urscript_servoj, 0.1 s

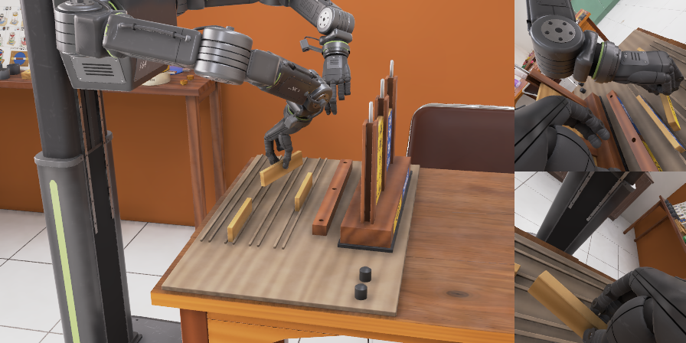R joints 85 11 -114 81 124 -65 -104, 409 24 863, 10 0 -100, -93 35 -9, 6, tips 13 29 104, 20 48 105, 5 48 105, -8 34 50, -18 33 45. L joints 90 51 -102 101 110 -46 -44, 505 131 972, 6 0 -100, -13 99 -1, 31, tips 13 -18 105, 20 -61 105, 5 -61 106, -9 -34 55, -18 -33 50. Torso joints 752. Base. Camera 828 -1475 1479, -28 88 -38, 96 29 -3
servoj([1.4906, 0.1862, -1.9946, 1.4221, 2.1676, -1.1413, -1.8082]) # right
rq_move(235) # right
set_thumb([0.013, 0.029, 0.104]) # right
set_index([0.020, 0.048, 0.105]) # right
set_middle([0.005, 0.048, 0.105]) # right
set_ring([-0.008, 0.034, 0.050]) # right
set_little([-0.018, 0.033, 0.045]) # right
servoj([1.5760, 0.8904, -1.7752, 1.7699, 1.9271, -0.8054, -0.7671]) # left
rq_move(158) # left
set_thumb([0.013, -0.018, 0.105]) # left
set_index([0.020, -0.061, 0.105]) # left
set_middle([0.005, -0.061, 0.106]) # left
set_ring([-0.009, -0.034, 0.055]) # left
set_little([-0.018, -0.033, 0.050]) # left
set_torso([0.752])
set_base([0.000, 0.000, 0.0000])

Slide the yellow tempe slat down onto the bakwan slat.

servoj([1.5543, 0.2812, -1.9967, 1.5413, 2.1942, -1.0079, -1.6217]) # right
rq_move(255) # right
set_thumb([0.014, 0.043, 0.098]) # right
set_index([0.019, 0.040, 0.102]) # right
set_middle([0.005, 0.039, 0.101]) # right
set_ring([-0.008, 0.034, 0.049]) # right
set_little([-0.017, 0.034, 0.044]) # right
servoj([1.5316, 0.8529, -1.7387, 1.7199, 2.0164, -0.9117, -1.0216]) # left
set_thumb([0.013, -0.017, 0.105]) # left
set_ring([-0.009, -0.034, 0.054]) # left
set_little([-0.017, -0.033, 0.049]) # left
set_base([0.000, 0.000, 0.0002])
